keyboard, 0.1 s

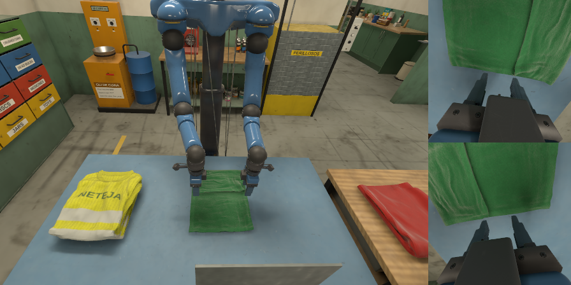R -49 782 582, 0 100 0, 4 0 -100, 52. L 194 785 593, -4 100 0, -4 0 100, 52. Base. Camera 1690, 3 65 76, 100 -5 0

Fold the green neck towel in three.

R> d2 r4 s6 L> a2 r4 s5 l1
